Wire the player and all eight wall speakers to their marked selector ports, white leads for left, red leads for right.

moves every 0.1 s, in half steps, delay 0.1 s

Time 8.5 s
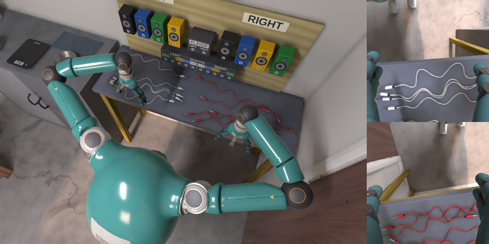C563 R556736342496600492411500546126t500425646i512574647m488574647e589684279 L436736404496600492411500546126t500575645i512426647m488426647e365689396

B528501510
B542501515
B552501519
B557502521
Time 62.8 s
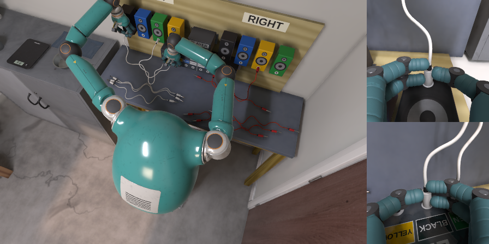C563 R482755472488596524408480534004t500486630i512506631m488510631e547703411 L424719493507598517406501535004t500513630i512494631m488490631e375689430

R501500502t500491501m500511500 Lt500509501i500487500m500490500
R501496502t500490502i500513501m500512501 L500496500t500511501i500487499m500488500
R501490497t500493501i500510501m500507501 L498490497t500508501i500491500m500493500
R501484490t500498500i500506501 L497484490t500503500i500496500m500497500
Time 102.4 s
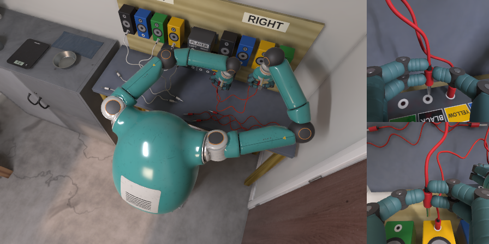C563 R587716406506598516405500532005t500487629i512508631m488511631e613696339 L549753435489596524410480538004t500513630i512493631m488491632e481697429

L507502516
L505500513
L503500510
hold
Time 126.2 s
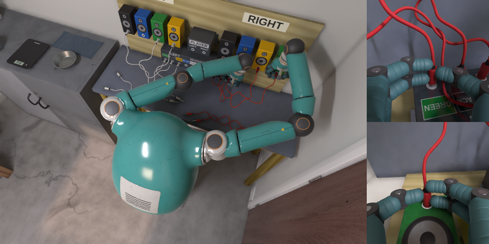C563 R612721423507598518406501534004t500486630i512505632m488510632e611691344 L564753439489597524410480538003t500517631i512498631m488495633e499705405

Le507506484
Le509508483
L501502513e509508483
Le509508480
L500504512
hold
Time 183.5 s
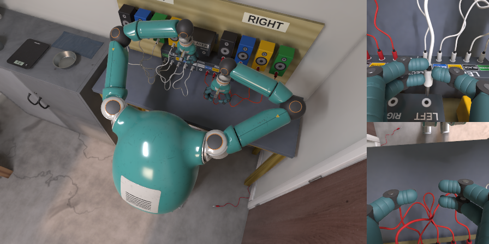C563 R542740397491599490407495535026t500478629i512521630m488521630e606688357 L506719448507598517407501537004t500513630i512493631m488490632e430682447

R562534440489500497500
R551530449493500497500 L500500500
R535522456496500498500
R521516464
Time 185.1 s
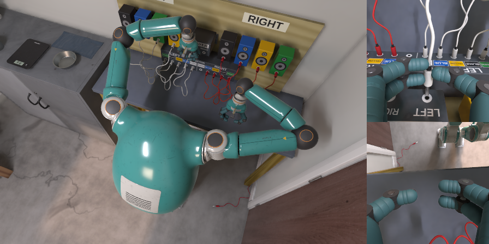C563 R559750377492598480406500535026t500478629i512521630m488521630e612693331 L508719452506599514407500536004t500513630i512493631m488490632e432683447

L504500511
L503500510
hold
hold
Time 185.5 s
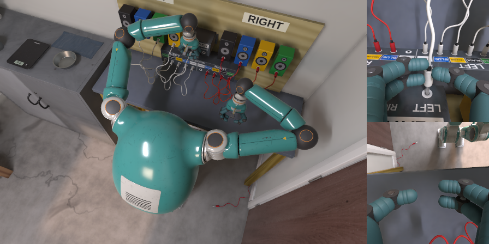C563 R559750377492598480406500535026t500478629i512521630m488521630e612693331 L509719455505599514406500535004t500513630i512493631m488490632e434683447

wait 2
L501500506
L504500511
L507500519
L509500527
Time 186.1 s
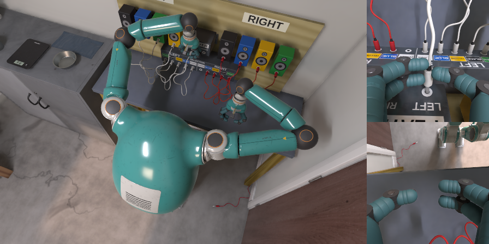C563 R559750377492598480406500535026t500478629i512521630m488521630e612693331 L509719456505599514407500536004t500513630i512493631m488490632e434684447

L510502529m500510494
L510502529t500488493e508498498
L508502525t500487492i500511493m500511493
Lt500486491i500512493m500512493
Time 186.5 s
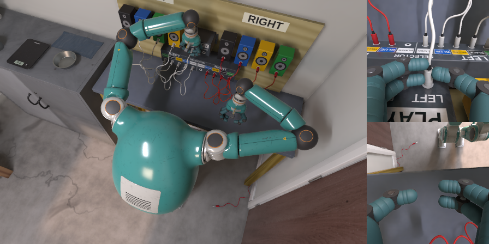C563 R559750377492598481406500535026t500478629i512521630m488521630e612693331 L511719460505599514407500536004t500513630i512493631m488490632e437684447

Lt500485490i500513492m500513492
L503502512
L501502506
L499502503
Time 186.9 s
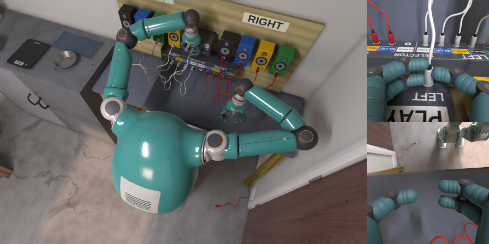C563 R559750376492598481406500535026t500478629i512521630m488521630e612693331 L511719461505599514407500536004t500513630i512493631m488490632e437684447

L499502503
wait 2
L499502503t500487491i500510493m500511493
Lt500496496i500501497m500502496
Lt500506500i500490499m500493498
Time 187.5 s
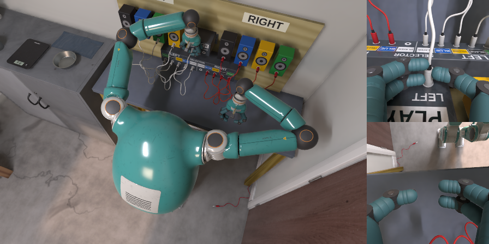C563 R559750377492598480406500535026t500478629i512521630m488521630e612693331 L511719460506599514407500536004t500513630i512493631m488490632e436684447

L500500500t500509500i500490499m500490499
L500496500t500511501i500487500m500489500
L498490497t500507501i500491501m500493501
L495480491t500502500i500495501
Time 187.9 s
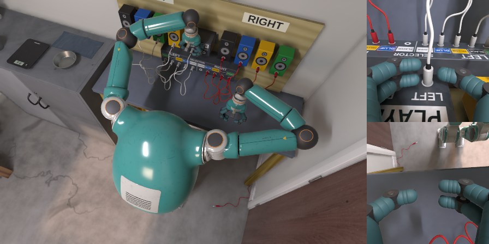C563 R559750377492598480406500535026t500478629i512521630m488521630e612693331 L511719461506599514406500535023t500522630i512482630m488480630e436684447

L491472485
L485476474
L478482467e474478492
L477488469e473476490
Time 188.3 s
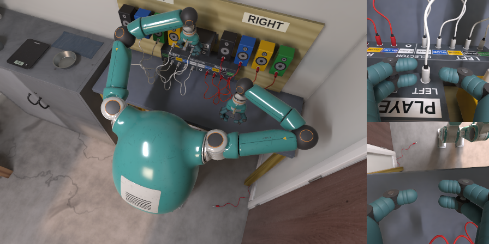C563 R559750377492598480406500535026t500478629i512521630m488521630e612693331 L508714456506599514407500535026t500522630i512479631m488479631e435681446

L481492476e478478490
L492498486
hold
L500502500
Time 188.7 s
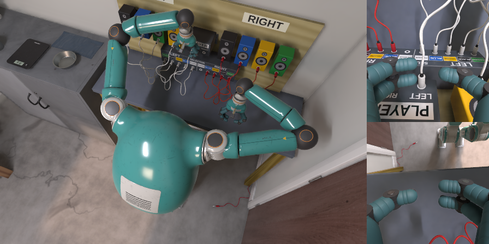C563 R559750377492598480406500535026t500478629i512521630m488521630e612693331 L505712452506599515406500535026t500522630i512479631m488479631e430677444

hold
B499500500
B492500500
B479500500
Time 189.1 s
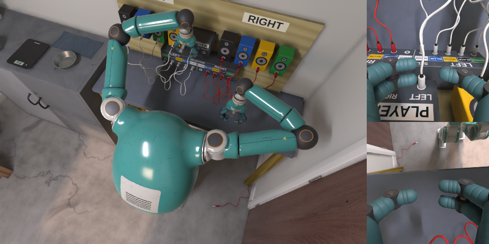C563 R559750377492598480406500535026t500478629i512521630m488521630e612693331 L505712452505599514406500535026t500522630i512479631m488479631e430677444

B465500500
B453500500
B445500500
B441500500
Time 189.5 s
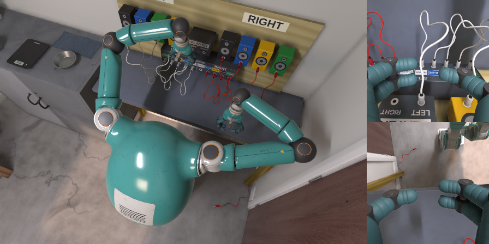C563 R553750361492598480406500535026t500478629i512521630m488521630e607693318 L499712436505599514406500535026t500522630i512479631m488479631e425677431

B441500500
B446500501
B454500501
B465500500
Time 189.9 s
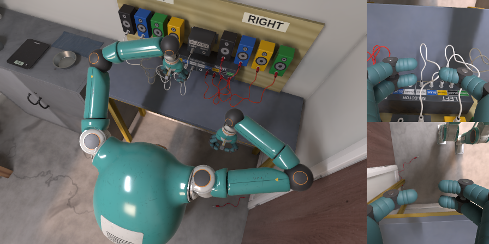C563 R544750337492598481406500535026t500478629i512521630m488521630e598693295 L490712412506599515406500535026t500522630i512479631m488479631e416677407

B478500500
hold
hold
B500500500
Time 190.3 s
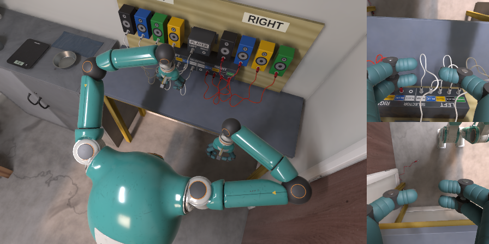C563 R541750330492598481406500535026t500478629i512521630m488521630e594693284 L487712404506599515406500535026t500522630i512479631m488479631e412677397

hold
Re498490497
hold
Re495486496
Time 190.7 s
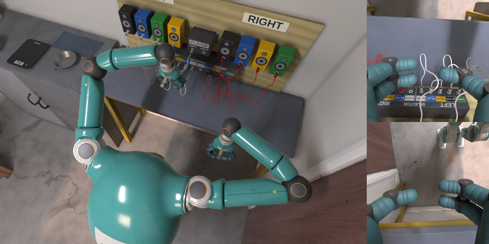C563 R541750330492598481406500535026t500478629i512521630m488521630e594692284 L487712404506599515406500535026t500522630i512479631m488479631e412677397

hold
Re495486496
R499500498
Re495486496
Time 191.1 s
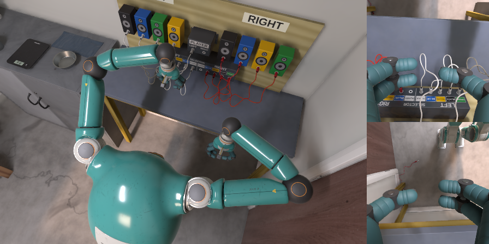C563 R541750330492598480406500535026t500478629i512521630m488521630e593690284 L487712405505599514406500535026t500522630i512479631m488479631e412677397

hold
R501506506502496499500 L493506497
R502516511502492499500 L484514493
R502530520503486501500 L468532489
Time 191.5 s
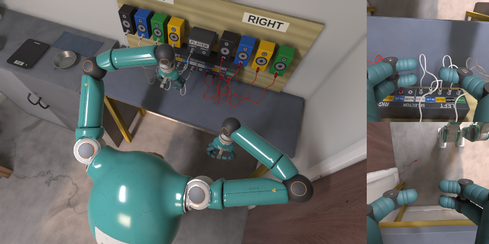C563 R542751331493598481406500533026t500478629i512521630m488521630e593688284 L486713404505599514406500535026t500522630i512479631m488479631e412677397

R504546530504478500500 L452548486498500501500
R507566535506470499500 L439566483496500500500
R513580537508464498500e499508545 L429582482e422534506
R516590535511460498500e501514541 L424594485497500502500e417540501
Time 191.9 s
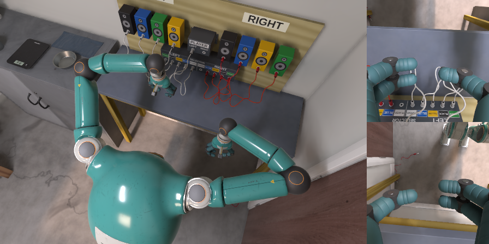C563 R543763337497599483401499515026t500478629i512521630m488521630e593689291 L475726401505599513406500535026t500522630i512479631m488479631e401682399

R519596528511456498500e503524536 L424600485497500502500e421542500
R523600519510456501500e506532529 L426604486495500503500e425544491
R525600515510458501500 L427606487
R526602508510458501500 L430608488496500500500
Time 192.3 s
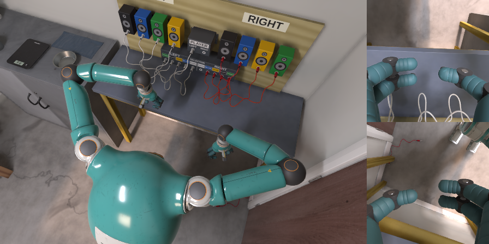C563 R548785343501599490402499482026t500478629i512521630m488521630e594694299 L458748398504599511406500535026t500522630i512479631m488479631e383691399

R526602501511458503500 L433608489496500500500
R529600494509458504500 L433608489497500502500
R532600491509458504500e507536508 L434610486497500502500
R531600486509458504500 L436610482497500502500
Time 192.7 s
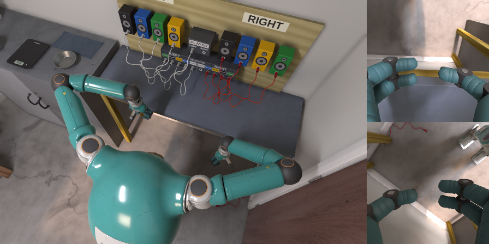C563 R554808343501600497412499452026t500478629i512521630m488521630e595703301 L443772396503600508406500535026t500522630i512479631m488479631e369702396

R531598482509456504500 L435608480497500502500e456532477
R532598476508458505500 L437608479497500502500
R533596473506458506500 L437608477496500500500
R533596469506458506500 L437608472
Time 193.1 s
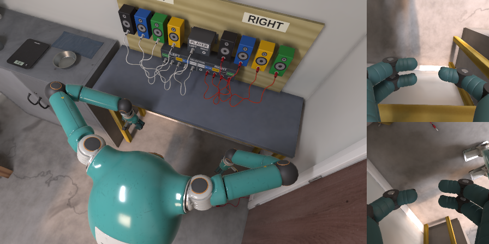C563 R560830338497600502433499426026t500478629i512521630m488521630e596712303 L429797392502600505406500535026t500522630i512479631m488479631e359710391

R533596466507458508500 L438608470498500501500
R533594462507456508500e498554501 L440608466497500502500
R532592460504456507500e496556505 L441608463497500502500
R532590456502458508500 L441606459497500502500
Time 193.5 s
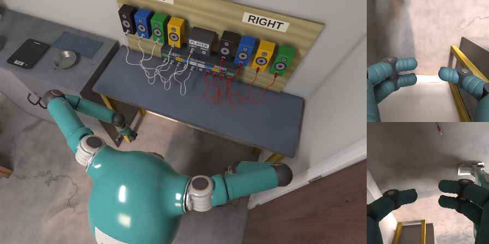C563 R567851330490599504461499408026t500478629i512521630m488521630e596723304 L416821385501600502406500535026t500522630i512479631m488479631e353719387

R530590452502460508500 L443604455
R529584450504464507500 L445598454498500501500
R527580451501470506500 L446594448
R524572451500478504500 L452584450e496548486
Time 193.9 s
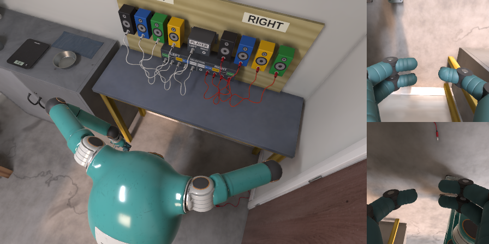C563 R574870319483598502489500401026t500478629i512521630m488521630e593736311 L403844375500600500406500535026t500522630i512479631m488479631e350731384

R521562457501488502500 L459572455498500501500e496542486
R517548462500496500500 L470554465e495536484
R512534474 L476538472500500500500
R508522482 L485524483
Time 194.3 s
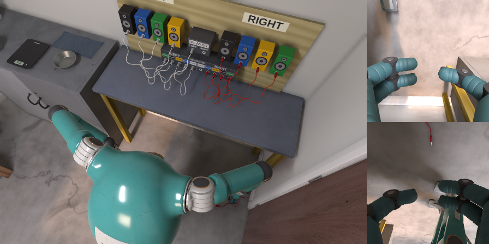C563 R578882310481598500497500400026t500478629i512521630m488521630e588749314 L395858366500600499406500535026t500522630i512479631m488479631e349741380

R504514491e502512485 L492514491
R502506496 L498506497
L499502498
hold
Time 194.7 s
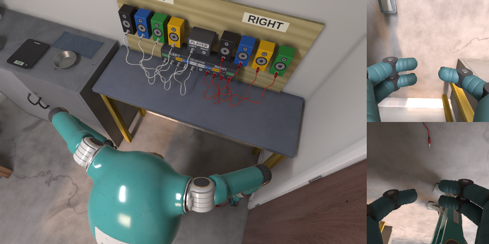C563 R578885308481598500497500400026t500478629i512521630m488521630e588752311 L393861364500600500406500535026t500522630i512479631m488479631e349744379

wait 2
R499504498 L499504498
R500512496e505512492 L499512498e495512496
R500520496e509520488 L501518497e492522495
R500524496498498501500e512524488 L498524497e492528495
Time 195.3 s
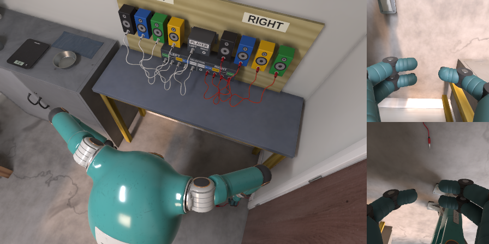C563 R578886307481598500497500400026t500478629i512521630m488521630e588753311 L393862364500600500406500535026t500522630i512479631m488479631e349745378

R500528500e511528491 L499528498500500500500e492534495
R498536501500500500500e510536494 L500536500e493540497
R501542502e510540494 L500542500e495544499
R503546501e508546493 L500546500500500500500e495548496
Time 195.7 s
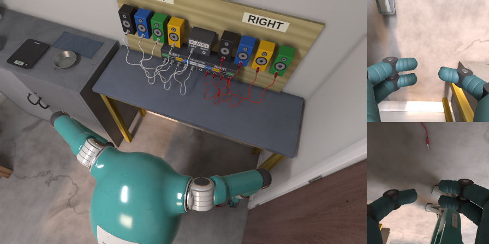C563 R578893306480598499498499400026t500478629i512521630m488521630e590760309 L393869363500600499406500535026t500522630i512479631m488479631e347753377

R501548502e504548495 L501548502e497550495
R501542502e505542497 L501542502e496544498
R501540502e505540497 L500540500e497542499
R501540502e505540497 L500538500e497540499
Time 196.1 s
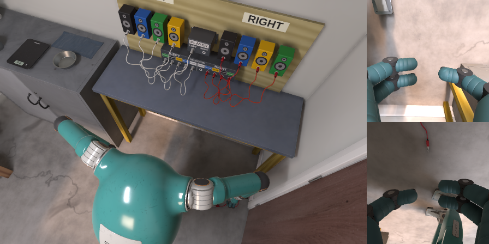C563 R578903306480598499498499400026t500478629i512521630m488521630e591771308 L393879363500600499406500535026t500522630i512479631m488479631e346764377

R500540500e505540497 L500540500e497542499
R500540500e505540497 L501540502e497542499
R501540502e505540497 L501540502e497542499
R500542500e503542498 L500542500e497542499
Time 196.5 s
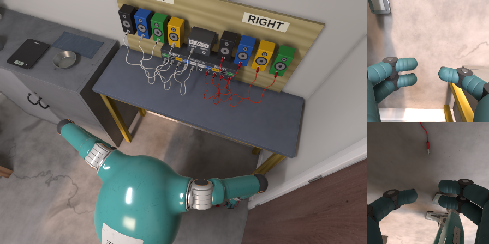C563 R578912307480598499498499400026t500478629i512521630m488521630e592780307 L393888363500600499406500535026t500522630i512479631m488479631e346773377

R500544500e502544499 L500544500e499544498
R501542502e503540498 L500542500e499542498
R500538500e505538497 L500538500e497540499
R499540498e503540498 L500540500e497542499
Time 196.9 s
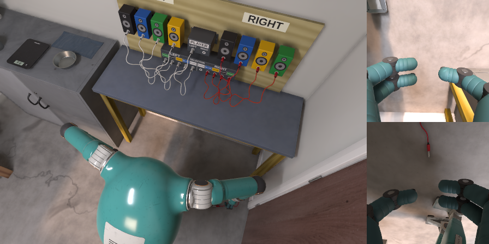C563 R578922307480598499498499400026t500478629i512521630m488521630e592789307 L393898363500600499406500535026t500522630i512479631m488479631e346783377

R500542500e504542500 L501542502e498542501
R500540500e506540499 L500540500e498542501
R501542502e504542500 L500542500e498542501
R501540502e504540500 L500538500e498540501
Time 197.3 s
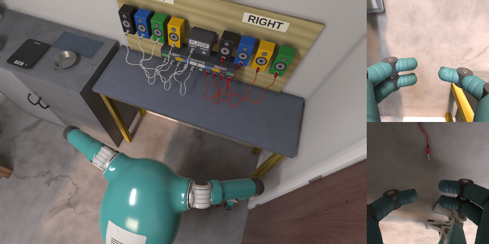C563 R578931307480598499498499400026t500478629i512521630m488521630e593798307 L393907364500600499406500535026t500522630i512479631m488479631e345792377

R500542500e504542500 L500540500e498542501
R500540500e506540499 L500542500e499542503
R502540499e506540499 L500540500e499542503
R500538500e507538500 L500538500e498540504
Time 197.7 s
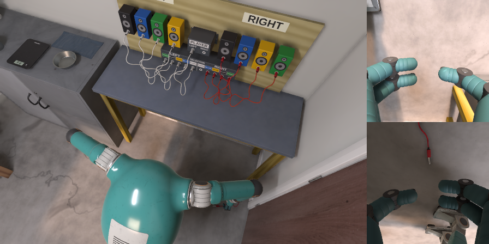C563 R578940307480598499498499400026t500478629i512521630m488521630e594807307 L393916364500600499406500535026t500522630i512479631m488479631e345801377

R498538501e509538499 L498538501e498540504
R501540502e509540499 L501540502e498542504
R502542499e507544500 L501542502e499544503
R500540500e507540500 L500540500e498542504
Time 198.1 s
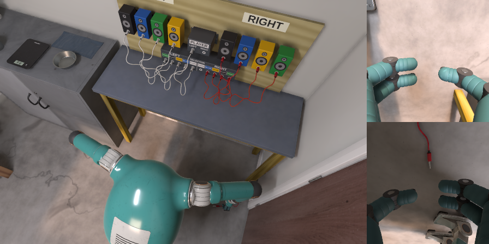C563 R578948307480598499498499400026t500478629i512521630m488521630e596816307 L393925364500600499406500535026t500522630i512479631m488479631e345810378

R501538502e509540499 L500540500e498542504
R501540502e509540499 L501540502e498542504
R500540500e509540499 L500538500e499540505
R498540501e507540500 L500538500e498540504
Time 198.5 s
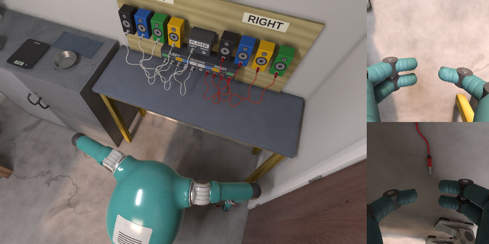C563 R578957307480598499498499400026t500478629i512521630m488521630e598825307 L393934364500600499406500535026t500522630i512479631m488479631e344820379

R501538502e507538500 L501538502e498540504
R501538502e507540500 L501540502e499542503
R501538502e507538500 L501538502e498540504
R501538502502500499500e507538500 L500538500e497540502
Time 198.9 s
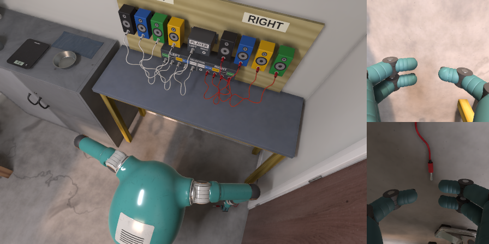C563 R578966307480598499498499400026t500478629i512521630m488521630e600834307 L393942364500600499406500535026t500522630i512479631m488479631e344829380

R501538502e507538500 L501538502e498540501
R501536502e505536501 L500536500e498538501
R501530502e505532501 L501530502502500499500e497532499
R500524500e505526501 L500524500e496526498
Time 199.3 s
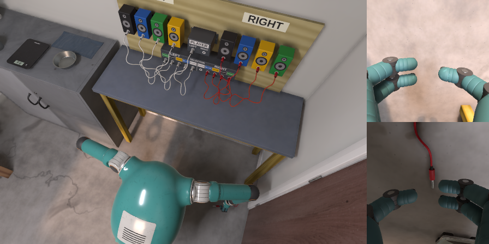C563 R578974308481598500498499400026t500478629i512521630m488521630e601842308 L393950364500600499406500535026t500522630i512479631m488479631e344838380

R500518500e503520501 L500520500e498520497
R500512500e500512500 L500514500e497514495
R500506500e500506500 Le499506494
Re499504498
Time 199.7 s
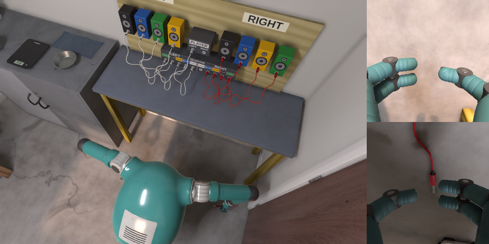C563 R578978308481598500497499400026t500478629i512521630m488521630e602846308 L393954364500600500406500534026t500522630i512479631m488479631e343842379

hold
hold
hold
hold
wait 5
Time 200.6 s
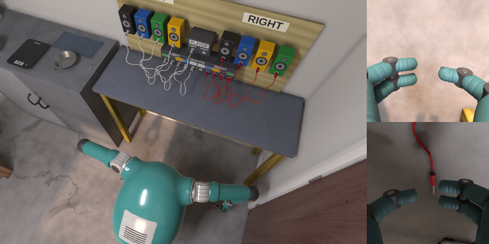C563 R578978308481598500498499400026t500478629i512521630m488521630e602847308 L393955364500600500406500535026t500522630i512479631m488479631e343842379

R496512498
R491526496500498500500
R487538494
R485548490500498500500
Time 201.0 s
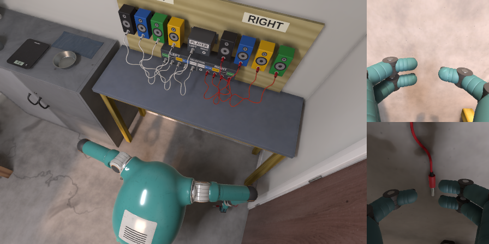C563 R577982307481598500498499400026t500478629i512521630m488521630e601849307 L393955364500600500406500535026t500522630i512479631m488479631e343842379

R485550490500498500500
R489546493499498498500
R493536497
R496528498
